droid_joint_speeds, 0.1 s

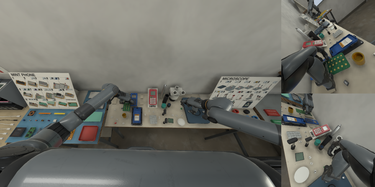R joints -7 90 -38 123 51 -17 15, 417 -326 139, -1 1 -100, 83 56 0, 24, tips 17 19 107, 26 74 109, 6 44 75, -13 40 67. L joints 19 35 -38 91 70 -63 -59, 494 121 57, 1 0 -100, -6 100 0, 31, tips 17 -14 111, 27 -78 111, 6 -44 64, -13 -42 57. Torso joints 774. Base. Camera 121 1 757, 56 1 -83, 2 -100 0

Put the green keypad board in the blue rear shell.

[-0.01, 0.00, 0.01, 0.01, -0.01, 0.00, 0.01, 0.75, 0.000, 0.000, 0.000, 0.000, 0.000, 0.000, 0.000, 0.000, 0.000, 0.000, 0.000, 0.000, -0.32, -0.04, -0.19, 0.57, -0.48, 0.14, 0.50, 0.84, 0.000, 0.000, 0.000, 0.000, 0.000, 0.000, 0.000, 0.000, 0.000, 0.000, 0.000, 0.000, 0.000, 0.000, 0.000, 0.00]
